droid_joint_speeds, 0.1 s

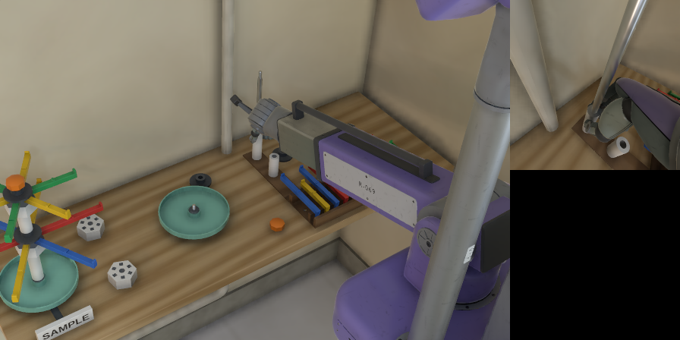R joints 0 74 122 -40 -47 101, 760 -74 82, 40 13 -90, 31 -95 0, 18, tips 15 29 122, 23 62 123, 6 63 123, -9 31 76, -18 31 68. Torso joints 660. Base. Camera -457 808 1297, 61 -44 -66, -56 -83 3

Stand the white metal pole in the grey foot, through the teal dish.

[0.03, 0.13, -0.102, 0.49, 0.34, -0.98, 0.97, 0.000, 0.000, 0.000, 0.000, 0.000, 0.000, 0.000, 0.000, 0.000, -0.005, -0.007, -0.020, 0.008, -0.001, -0.023, -0.001, 0.000, 0.000, 0.00]
